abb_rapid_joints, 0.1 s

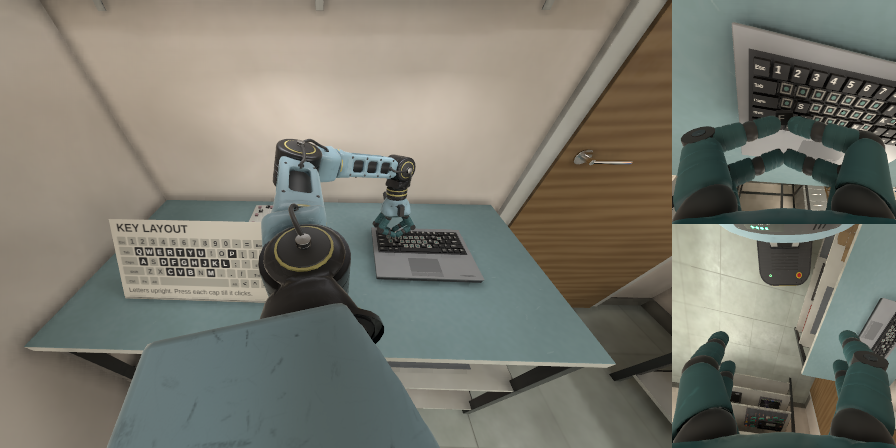R joints 144 19 -89 95 143 -101 -7, 286 -6 1236, 0 0 -100, 0 100 0, 112, tips 19 -66 131, 19 66 131, -19 66 131, -19 -66 131. L joints 90 93 -106 82 -72 79 -19, 360 537 856, -2 -28 -96, 100 -7 0, 5, tips 19 11 109, 19 -11 109, -19 -7 108, -19 6 108. Torso joints 669. Base. Head 77 42. Camera 71 84 1375, 16 72 -68, 98 -22 0
T_ROB_R: MoveAbsJ [143.6,18.8,-89.1,95.2,143.1,-101.4,-7.5], vmax, fine, tool0;
T_ROB_R: g_MoveTo 111.7;
T_ROB_R: Set_thumb [18.6,-65.8,131.2];
T_ROB_R: Set_index [18.6,65.7,131.2];
T_ROB_R: Set_middle [-18.6,65.7,131.2];
T_ROB_R: Set_ring [-18.6,-65.7,131.2];
T_ROB_L: MoveAbsJ [89.9,93.3,-105.5,82.3,-72.1,79.3,-18.8], vmax, fine, tool0;
T_ROB_L: g_MoveTo 5.3;
T_ROB_L: Set_thumb [18.6,10.8,109.3];
T_ROB_L: Set_index [18.6,-10.6,109.5];
T_ROB_L: Set_middle [-18.6,-6.7,107.9];
T_ROB_L: Set_ring [-18.6,6.4,108.0];
Set_torso [669.2];
Set_base [0.0,0.0,0.0];
Set_head [77.3,42.4];

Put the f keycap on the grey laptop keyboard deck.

T_ROB_R: MoveAbsJ [143.7,18.7,-89.0,95.2,143.2,-101.5,-7.4], vmax, fine, tool0;
T_ROB_L: MoveAbsJ [88.1,82.7,-105.5,75.0,-70.6,79.0,-25.3], vmax, fine, tool0;
T_ROB_L: g_MoveTo 0.0;
T_ROB_L: Set_thumb [18.6,8.2,107.5];
T_ROB_L: Set_index [18.6,-5.2,105.5];
T_ROB_L: Set_middle [-18.6,-4.5,106.3];
T_ROB_L: Set_ring [-18.6,3.6,106.3];
Set_base [0.0,0.1,0.0];
